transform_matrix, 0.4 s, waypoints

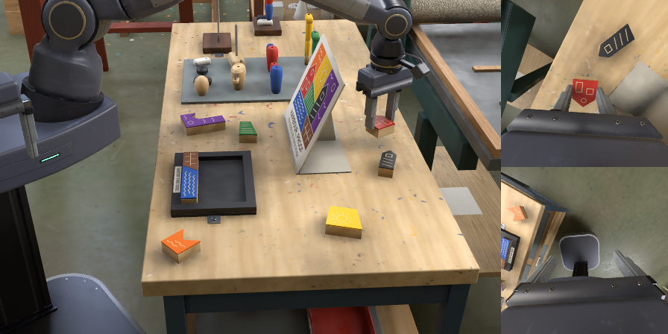R 367 -84 228, 0 0 -100, 0 -100 0, 110. L 422 688 59, 0 0 -100, -11 -99 0, 44. Base. Camera 1234 -276 743, -67 51 -55, 61 79 0
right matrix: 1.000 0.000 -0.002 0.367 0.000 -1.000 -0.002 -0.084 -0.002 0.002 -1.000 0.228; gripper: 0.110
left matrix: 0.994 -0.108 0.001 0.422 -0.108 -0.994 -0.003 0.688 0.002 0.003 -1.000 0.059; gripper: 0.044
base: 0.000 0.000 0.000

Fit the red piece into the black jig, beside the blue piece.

right matrix: 1.000 0.000 -0.001 0.367 0.000 -1.000 0.000 -0.084 -0.001 0.000 -1.000 0.228
left matrix: 0.891 -0.454 -0.002 0.500 -0.454 -0.891 -0.004 0.624 0.000 0.004 -1.000 0.126; gripper: 0.036
